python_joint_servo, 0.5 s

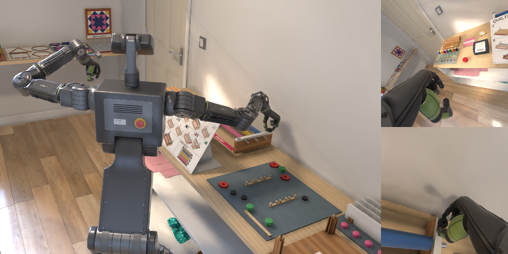R joints 42 63 -29 57 32 -73 60, 474 -700 925, -1 0 -100, 28 -96 0, 14, tips 16 26 125, 15 66 125, 7 45 69, -10 42 62, -21 40 56. L joints 83 73 -49 126 86 -89 36, 400 267 1168, 0 -1 -100, -96 27 0, 16, tips 17 -26 107, 17 -69 108, 6 -44 74, -10 -40 66, -22 -39 60. Torso joints 460. Base. Camera -1476 -281 1857, 90 1 -44, 4 -100 6
right.servo_j([0.737, 1.097, -0.500, 0.994, 0.566, -1.271, 1.051])
right.gripper.move(0.014)
right.move_thumb(0.016, 0.026, 0.125)
right.move_index(0.015, 0.066, 0.125)
right.move_middle(0.007, 0.045, 0.069)
right.move_ring(-0.010, 0.042, 0.062)
right.move_little(-0.021, 0.040, 0.056)
left.servo_j([1.448, 1.267, -0.857, 2.201, 1.508, -1.553, 0.637])
left.gripper.move(0.016)
left.move_thumb(0.017, -0.026, 0.107)
left.move_index(0.017, -0.069, 0.108)
left.move_middle(0.006, -0.044, 0.074)
left.move_ring(-0.010, -0.040, 0.066)
left.move_little(-0.022, -0.039, 0.060)
torso.move(0.460)
base.move(0.000, 0.000, 0.000)

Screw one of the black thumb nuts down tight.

right.servo_j([0.737, 1.096, -0.500, 0.994, 0.565, -1.272, 1.052])
right.gripper.move(0.006)
right.move_thumb(-0.002, 0.032, 0.125)
right.move_index(0.032, 0.060, 0.125)
left.move_little(-0.021, -0.039, 0.059)
